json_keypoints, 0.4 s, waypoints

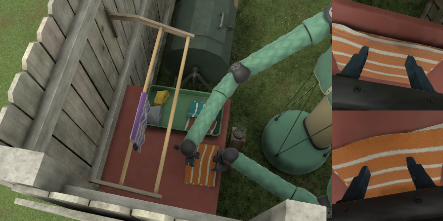R 925 163 56, -13 5 -99, -40 -91 0, 65. L 814 212 45, 31 -14 -94, 41 91 0, 66. Base. Camera 1044 626 1820, -2 -42 -91, -97 21 -8
{"right": {"points": [940.6, 156.5, 174.5, 942.3, 201.8, 55.5, 907.9, 124.0, 55.9]}, "left": {"points": [776.9, 228.6, 158.0, 831.8, 251.2, 45.3, 797.0, 172.9, 45.2]}, "base": [0.0, 0.0, 0.000]}

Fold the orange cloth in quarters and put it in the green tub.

{"right": {"points": [939.6, 160.2, 151.0, 936.6, 207.2, 32.8, 904.7, 128.4, 32.8]}, "left": {"points": [774.7, 230.9, 132.6, 828.7, 253.5, 19.4, 796.2, 174.3, 20.5]}, "base": [0.1, -0.1, 0.000]}
